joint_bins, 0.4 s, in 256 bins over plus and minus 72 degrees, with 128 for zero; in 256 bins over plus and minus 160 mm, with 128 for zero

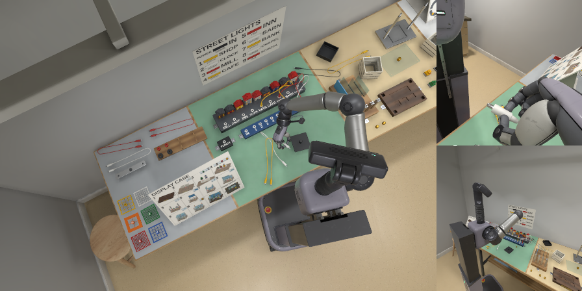R joints 121 8 44 98 -1 -68 -72, 295 50 217, -52 -30 -80, -50 87 0, 1, tips 15 28 91, 16 45 92, 5 38 53, -8 36 47. Torso joints 823. Base. Camera -56 316 1687, 28 3 -96, -21 -97 -9

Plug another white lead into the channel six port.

151 139 138 134 137 113 142 0 128 129 127 128 128 128 128 128 128 128 128 128 128 128 128 128
